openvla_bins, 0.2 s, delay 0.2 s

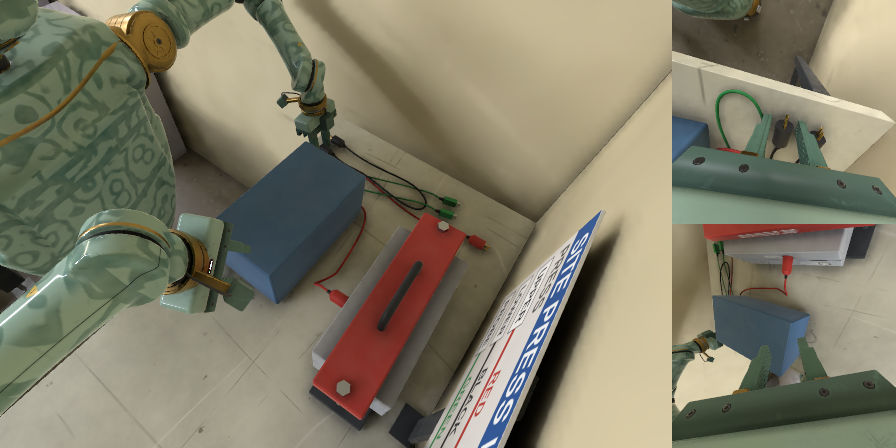R -143 60 538, 25 13 96, -19 98 -9, 38. L -39 -207 999, 12 61 78, 56 -69 46, 34. Base. Camera 742, 3 -54 -84

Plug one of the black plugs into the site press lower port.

128 128 128 128 128 128 89 128 127 128 128 128 128 12 128 128 128
